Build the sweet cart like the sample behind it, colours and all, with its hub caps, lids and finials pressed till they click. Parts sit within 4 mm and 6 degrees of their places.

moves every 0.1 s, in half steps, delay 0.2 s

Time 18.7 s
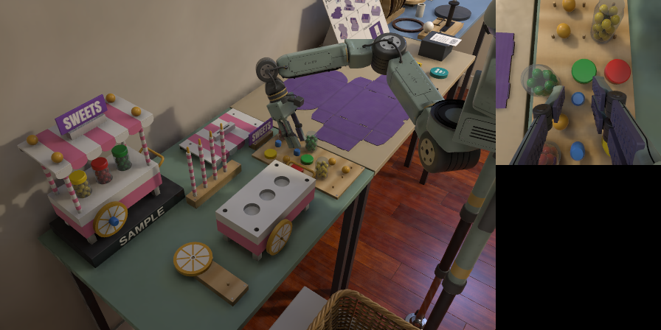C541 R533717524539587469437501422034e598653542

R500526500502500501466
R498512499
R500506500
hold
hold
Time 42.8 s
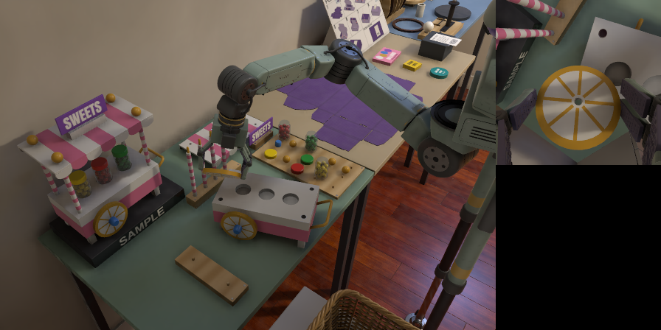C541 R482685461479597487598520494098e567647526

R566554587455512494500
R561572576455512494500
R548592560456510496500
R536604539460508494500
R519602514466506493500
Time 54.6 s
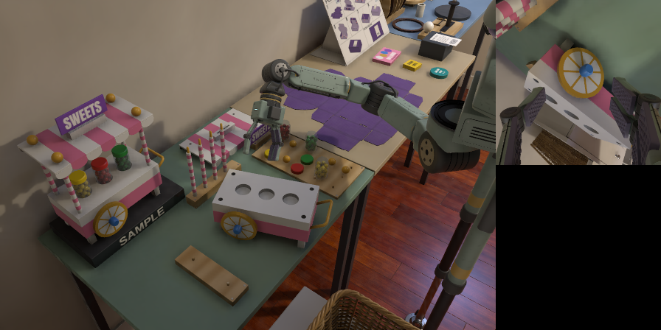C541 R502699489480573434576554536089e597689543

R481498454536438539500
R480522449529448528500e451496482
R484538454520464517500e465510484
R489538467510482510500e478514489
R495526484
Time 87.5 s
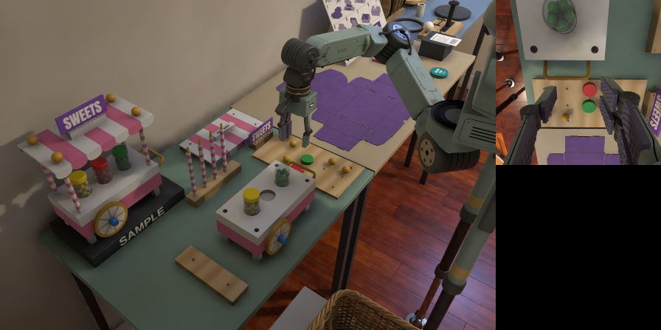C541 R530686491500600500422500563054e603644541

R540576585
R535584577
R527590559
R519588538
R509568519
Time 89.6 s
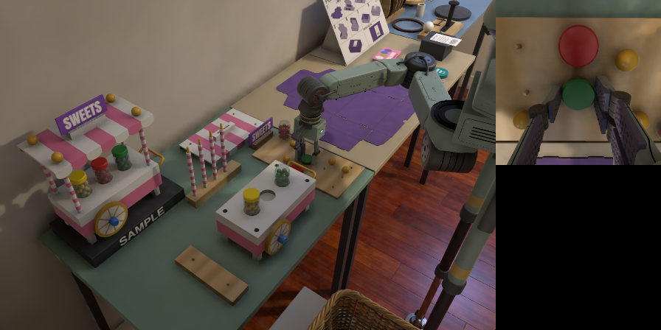C541 R541726515500600500422500563041e625669547

hold
R500486500
R500468500
R497442490
R491420479
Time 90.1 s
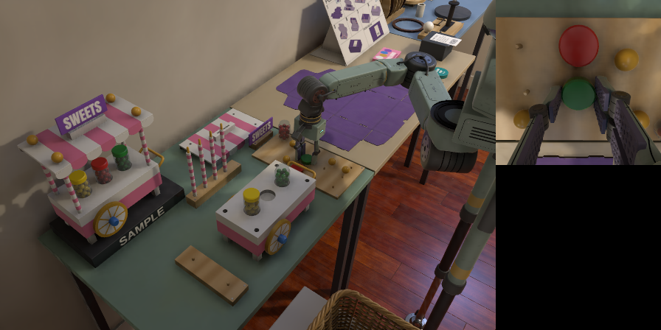C541 R541724515500600500422500563040e625667547

R480408459
R474408444
R468412432
R465420425
R461424417
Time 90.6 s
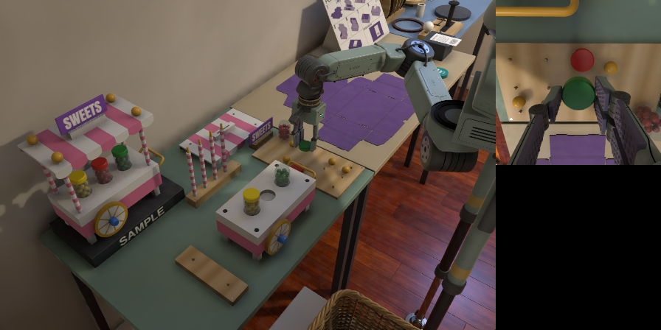C541 R536701505500600501422499563040e614653545

R460430415
R462438413
R458440408
R456452407
R460470412
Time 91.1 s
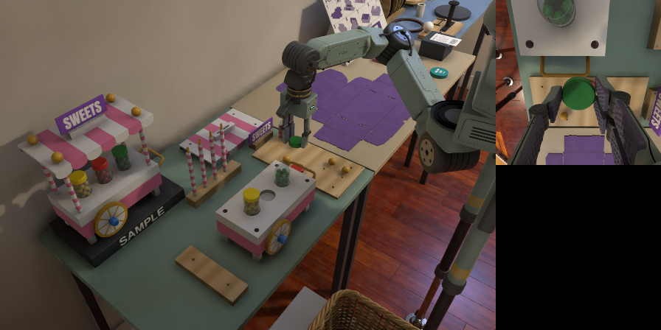C541 R526682482500600501422500563040e592638535

R469502431
R478530452
R488540476
R495532494
R500518500
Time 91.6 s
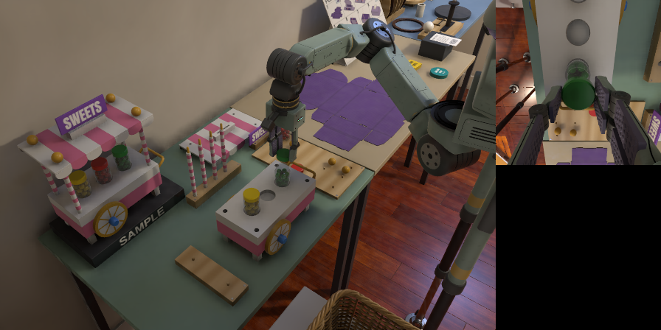C541 R517681463500600501422500563040e579635527

R502506501
hold
hold
R499504502
R499508502
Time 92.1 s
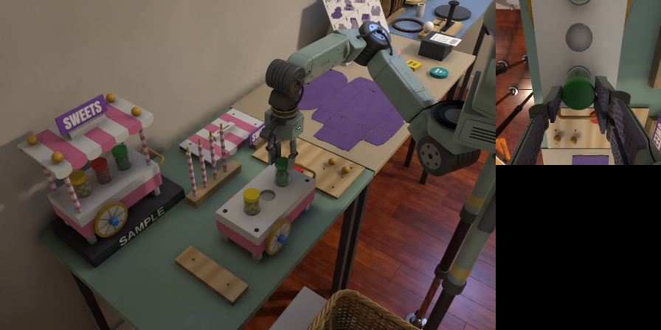C541 R517684463500600500422500563040e579636528

R500512500
R500512500
R500512500
R500514500
R500516500
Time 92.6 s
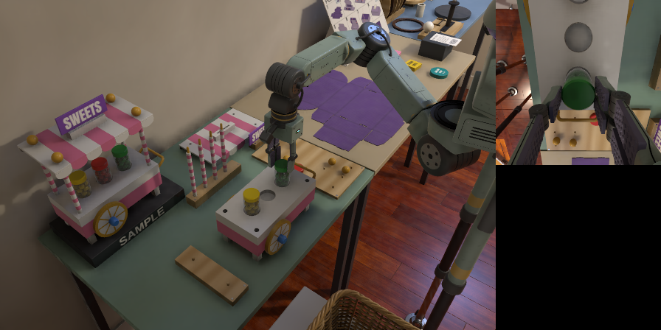C541 R517687463500600500422500563040e578637528

R500516500
R500520500
R499526502
hold
hold
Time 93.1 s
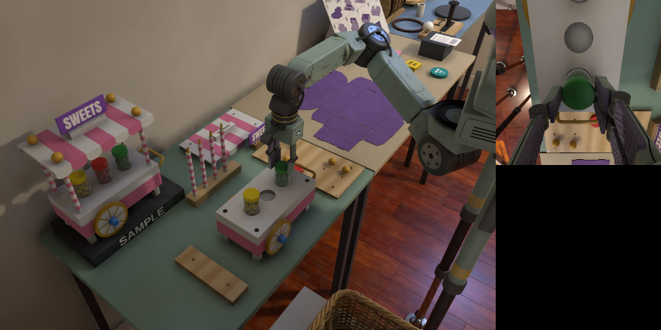C541 R517688463499600500422499563040e578638529

R500512500
R500502500500500497511
R500500500
hold
hold
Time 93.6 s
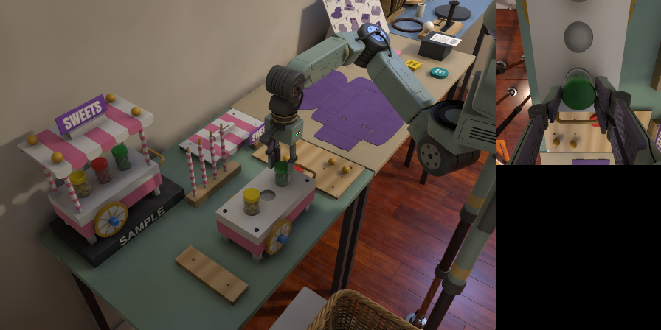C541 R517688463500600500422500563047e578637529

R500496500
R500484500500500500503
R500470503
R500452517
R501442536
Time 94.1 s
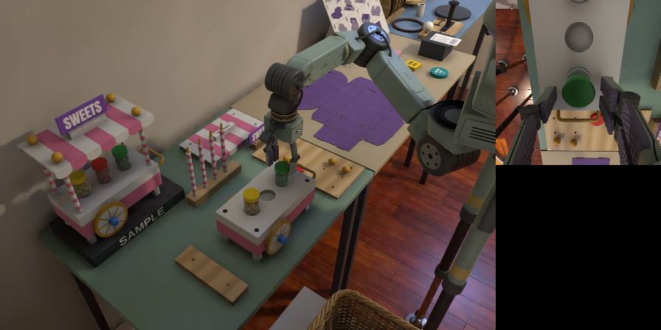C541 R517685463500600500422500563054e579636528

R507454569
R509472597
R510492613
R510508616
R511518619
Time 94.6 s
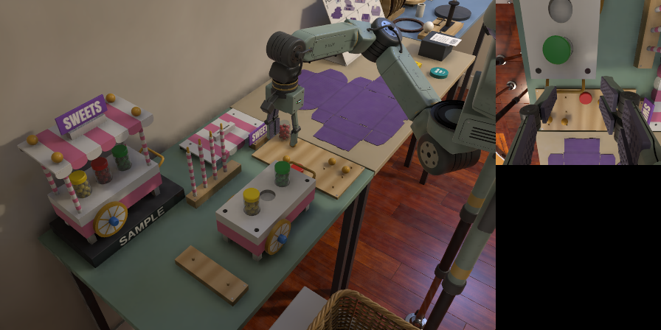C541 R519675484500600500422500563054e590637534

R509524617
R508528615
R510532613e553512516
R510538613e551506512
R511542611502500501500
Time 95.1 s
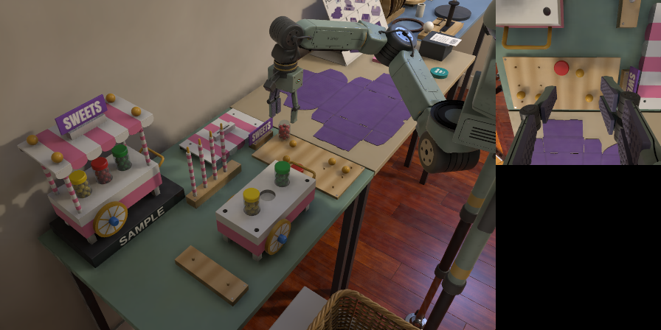C541 R521681516500600499422501563054e604644541

R510552606
R509562597
R507572576
R503578554
R500564527
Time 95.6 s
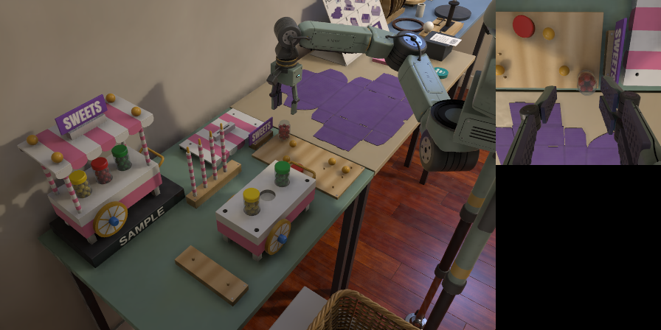C541 R524697543500600499422500563054e612653545

R499542509
R500520500
hold
hold
hold
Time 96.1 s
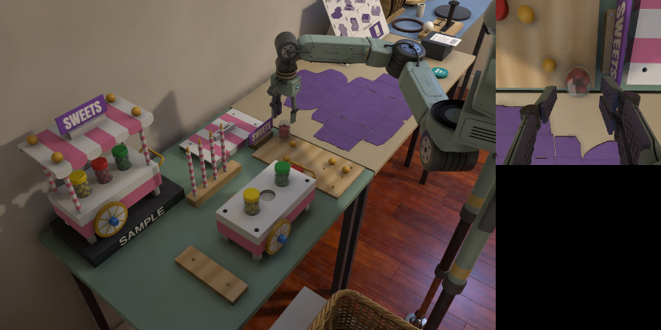C541 R524707547500600500422500563054e614658546

R498508499
R498520499
R500534500
R500540500
R500534500
R500524500500500500460
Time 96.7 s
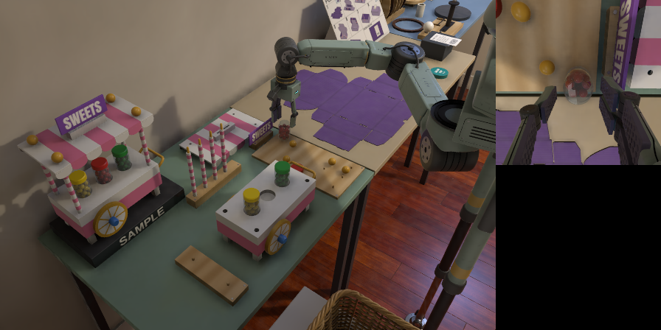C541 R524713547500600500422500563054e614661546

R500514500500500500460
R500506500500500500460
R500502500500500500460
R500500500500500500460
R500500500500500500490
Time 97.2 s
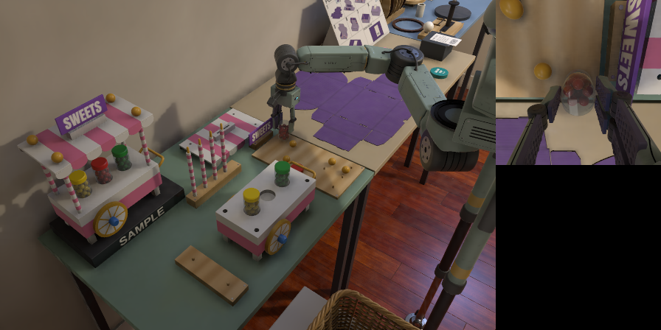C541 R524717547500600500422500563040e614663547

R500500500500500500490
R500500500500500500490
hold
hold
R500484497
R499466492
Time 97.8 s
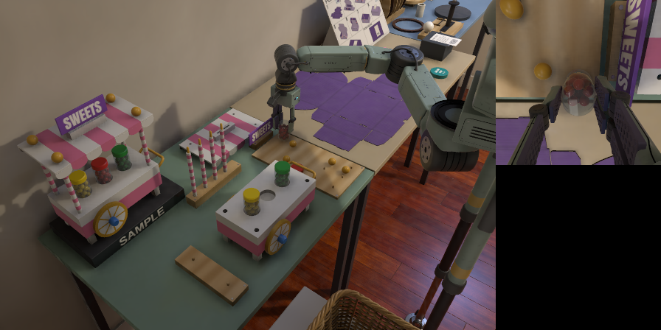C541 R524717547500600500422500563040e614663547

R492444467
R482432440
R468432418
R457440402
R450446395
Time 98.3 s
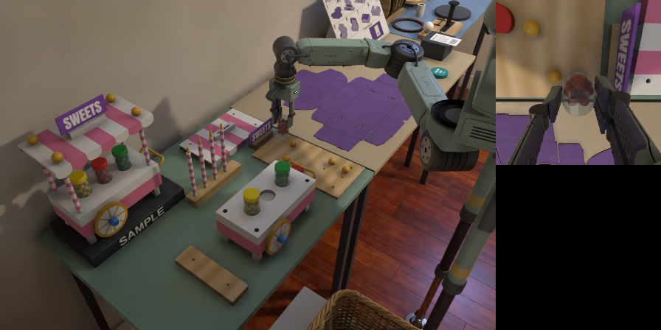C541 R521704537500600500422500563040e609655545

R450452395
R451456393
R455460388
R460466387
R466468384
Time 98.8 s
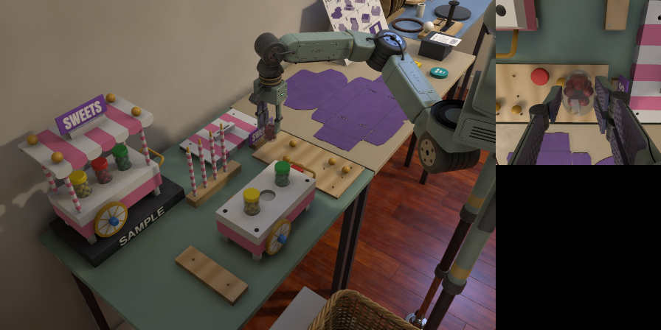C541 R508690508500600501422500563040e589645537

R474474382
R481480376
R495488373
R509496378
R521508389
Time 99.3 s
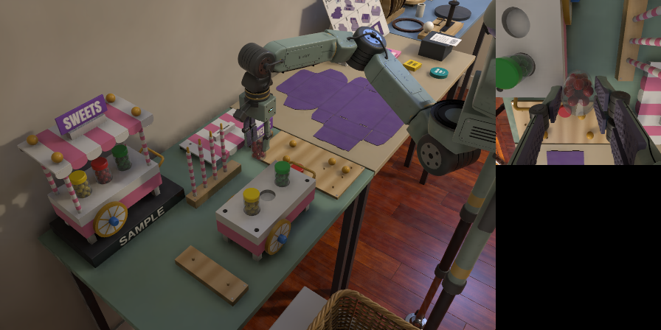C541 R501683475500600501422500563040e572638525

R528520399
R524526436
R514526471
R506518492
hold
